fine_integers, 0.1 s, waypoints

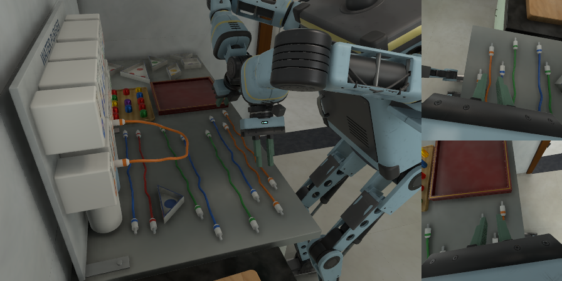R 356 -291 877, 9 -54 -84, -99 -14 -2, 21. L 351 78 878, 6 55 -83, 99 -10 1, 21. Base. Camera 685 698 1409, -23 -80 -56, -96 27 1
35648,-29149,87652,20358,-17809,6251,2109,35139,7758,87795,-19962,-18058,-6064,2109,0,0,0

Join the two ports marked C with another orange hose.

33183,-30536,85452,19212,-18838,5807,2109,32535,6617,85395,-18886,-18973,-5640,2109,-4,5,2
